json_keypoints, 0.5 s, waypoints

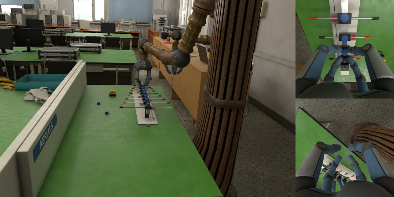R 172 -427 192, 0 -1 -100, -10 99 -1, 39, tips 0 -29 179, 29 0 179, 0 29 179, -29 0 179. L 409 -261 132, 0 0 -100, 61 79 0, 31, tips 0 26 178, 25 0 178, 0 -25 178, -24 0 177. Base. Camera 339 1572 624, 1 -95 -31, -100 -3 4
{"right": {"points": [172.2, -426.7, 311.8, 175.4, -456.5, 192.0, 169.4, -398.2, 191.7], "thumb": [0.0, -29.5, 178.9], "index": [29.2, 0.0, 178.6], "middle": [0.1, 28.8, 178.9], "ring": [-29.3, 0.0, 179.0]}, "left": {"points": [408.2, -261.0, 252.0, 424.1, -241.0, 132.0, 393.1, -281.6, 132.0], "thumb": [0.0, 25.8, 177.9], "index": [25.0, 0.4, 177.7], "middle": [-0.3, -24.9, 177.7], "ring": [-24.4, 0.0, 177.4]}, "base": [0.0, 0.0, 0.000]}

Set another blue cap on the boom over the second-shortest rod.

{"right": {"points": [279.6, -314.6, 301.8, 277.0, -343.6, 181.7, 281.5, -284.9, 181.9], "thumb": [0.0, -29.8, 178.8], "index": [29.5, 0.0, 178.7], "middle": [0.1, 29.1, 179.0], "ring": [-29.3, 0.0, 179.2]}, "left": {"points": [447.0, -189.5, 272.0, 463.2, -168.2, 151.8, 430.0, -212.1, 152.2], "thumb": [0.0, 27.4, 178.2], "index": [27.2, 0.4, 178.2], "middle": [-0.3, -27.5, 178.2], "ring": [-27.7, 0.0, 178.8]}, "base": [-0.7, 0.4, 0.000]}
